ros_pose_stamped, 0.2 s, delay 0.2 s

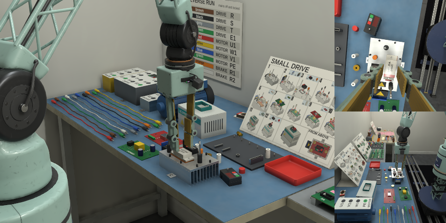R 622 201 108, 1 0 -100, -100 1 -1, 40. Base. Camera -235 -977 734, 53 78 -34, 82 -57 -3
pose: {position: {x: 0.6218, y: 0.2011, z: 0.1076}, orientation: {x: -0.703, y: 0.711, z: -0.002, w: 0.002}}
gripper: {position: 0.0401}
base: {forward: 0.0000, left: 0.0000, turn_left: 0.000}

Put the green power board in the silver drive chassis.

pose: {position: {x: 0.6173, y: 0.2595, z: 0.1303}, orientation: {x: -0.711, y: 0.703, z: 0.000, w: -0.002}}
gripper: {position: 0.0431}
base: {forward: 0.0001, left: 0.0000, turn_left: 0.000}
